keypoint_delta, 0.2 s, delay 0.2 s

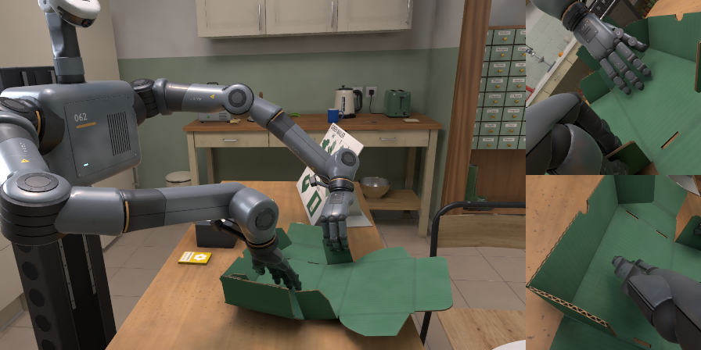R -20 492 684, -19 94 -29, 52 35 78, 28, tips 58 103 74, 33 143 96, 6 153 101, -22 144 97. L 169 462 862, 10 98 -18, 42 12 90, 0, tips 17 -36 123, 24 -50 124, 6 -51 124, -13 -50 121. Base. Camera 522, -1 30 95, 100 3 0

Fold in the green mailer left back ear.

R502513501498498503481491477t500500500i500500500m500488511r500500500 L453505509545489497544491497t502485495i499508497m500504498r500504498 B500500500
